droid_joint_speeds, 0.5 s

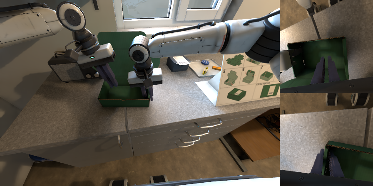R joints 106 16 -107 94 98 -86 79, 463 -77 31, 7 -17 -98, 9 98 -17, 17. L joints 105 33 -95 89 110 -81 51, 499 88 107, 2 -25 -97, 9 96 -25, 10. Torso joints 311. Base. Head -5 47. Camera 149 -6 410, 68 -6 -73, -8 -100 0

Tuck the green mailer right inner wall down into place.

[0.01, 0.22, 0.04, 0.23, -0.10, 0.20, 0.05, 1.00, -0.35, -0.30, 0.26, -0.47, 0.34, 0.36, -0.27, 1.00, -0.002, 0.000, 0.000, 0.000, 0.00, 0.00]
